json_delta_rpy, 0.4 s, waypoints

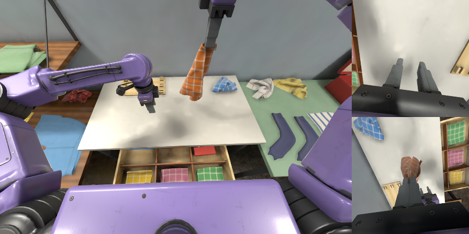R 493 -115 470, 0 0 -100, -100 5 0, 3. L 448 98 213, 2 -4 -100, 100 2 2, 33. Base. Camera 119 -2 650, 53 -2 -85, -3 -100 0

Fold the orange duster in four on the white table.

{"right": {"position": {"x": -4.0, "y": -8.6, "z": 0.8}, "rotation": {"roll": 0.0, "pitch": 0.0, "yaw": -18.0}, "grip": 0.06}, "left": {"position": {"x": -1.4, "y": -28.5, "z": 10.5}, "rotation": {"roll": -12.7, "pitch": -4.0, "yaw": 5.2}}, "base": {"forward": 0.7, "left": 0.0, "turn_left": 0.0}}
